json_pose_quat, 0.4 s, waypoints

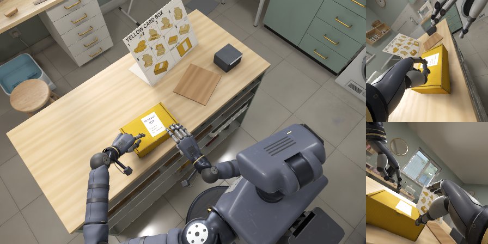R 442 31 1027, 85 -4 -53, 53 -2 85, 94, tips 15 -7 124, 21 101 126, 4 101 125, -12 101 122, -27 100 104. L 542 179 987, 9 -22 -97, -34 91 -24, 0, tips 32 -78 95, 29 -110 122, 5 -40 64, -10 -38 59, -22 -37 55. Base. Camera 100 260 2025, 34 -28 -90, -66 -75 -1
{"right": {"position": [0.442, 0.031, 1.027], "rotation": [0.352, 0.631, 0.607, 0.332], "gripper": 0.094, "thumb": [0.015, -0.007, 0.124], "index": [0.021, 0.101, 0.126], "middle": [0.004, 0.101, 0.125], "ring": [-0.012, 0.101, 0.122], "little": [-0.027, 0.100, 0.104]}, "left": {"position": [0.542, 0.179, 0.987], "rotation": [0.024, -0.175, 0.977, -0.119], "gripper": 0.000, "thumb": [0.032, -0.078, 0.095], "index": [0.029, -0.110, 0.122], "middle": [0.005, -0.040, 0.064], "ring": [-0.010, -0.038, 0.059], "little": [-0.022, -0.037, 0.055]}, "base": [0.000, 0.000, 0.000]}

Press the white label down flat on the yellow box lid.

{"right": {"gripper": 0.093, "little": [-0.027, 0.100, 0.105]}, "left": {"position": [0.534, 0.288, 1.009], "rotation": [0.028, -0.220, 0.967, -0.127], "index": [0.029, -0.109, 0.122], "middle": [0.005, -0.039, 0.064], "little": [-0.021, -0.038, 0.055]}}
